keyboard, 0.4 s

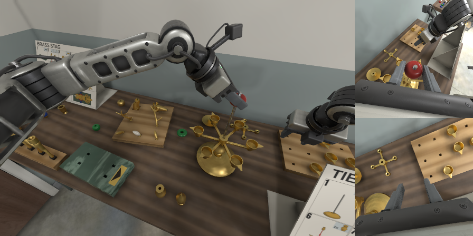R 377 377 287, 18 93 33, 88 0 -47, 48. L 155 228 299, 75 66 4, 5 1 -100, 40. Base. Head 8 45. Camera 531, 0 71 71, 100 0 0

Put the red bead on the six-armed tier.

L> f92 x39
